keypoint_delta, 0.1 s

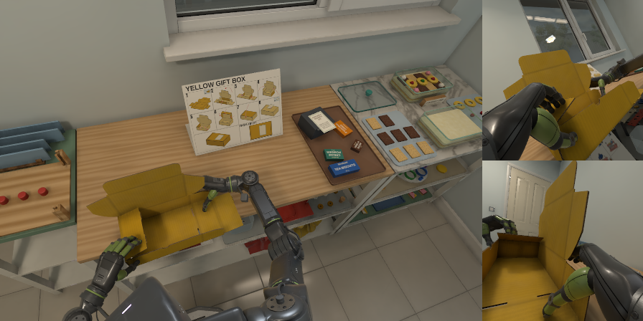R -107 932 467, -67 62 -40, -74 -61 28, 96, tips 18 -11 122, 21 98 126, 4 106 125, -12 107 122, -28 105 102. L -263 897 262, 42 61 67, -8 76 -64, 59, tips 17 -9 124, 21 -82 125, 4 -83 125, -12 -77 122, -27 -78 109. Base. Camera 980, 6 82 58, 100 -7 0

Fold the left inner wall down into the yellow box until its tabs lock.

R500508498497500501500496500t490496498i501498501m500500500r500500500l500500500 L522501504458505508469538489t498494500i500502500m500503500r500501500l500500500 B500500500
